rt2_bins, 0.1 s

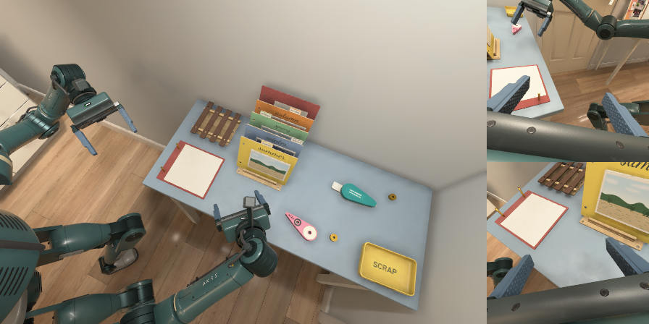R 635 -49 903, 6 76 -65, 100 -4 4, 110. L 369 225 970, 26 -89 -38, -96 -28 -1, 110. Base. Camera 574 -216 1567, 17 38 -91, 93 -36 2

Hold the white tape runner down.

0 128 128 128 128 128 128 0 128 128 128 128 128 128 0 135 114 132
